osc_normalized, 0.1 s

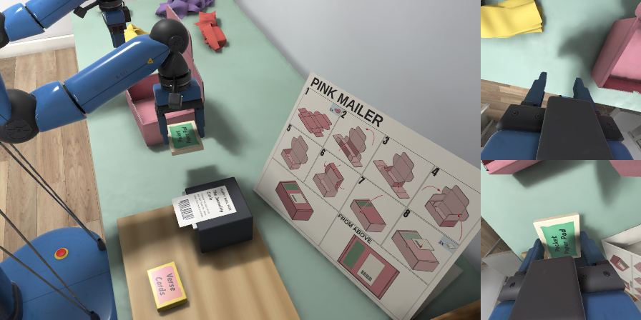R 501 -193 117, -2 -11 -99, 99 -13 0, 71. L 461 270 122, 0 0 -100, 0 -100 0, 55. Base. Camera 316 -913 713, 30 67 -68, 91 -42 0

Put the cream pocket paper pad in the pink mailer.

[0.006, 0.171, -0.009, 0.002, -0.002, 0.030, -0.35, 0.000, 0.000, 0.000, 0.000, 0.000, 0.000, -0.16, 0.000, 0.000, 0.000]
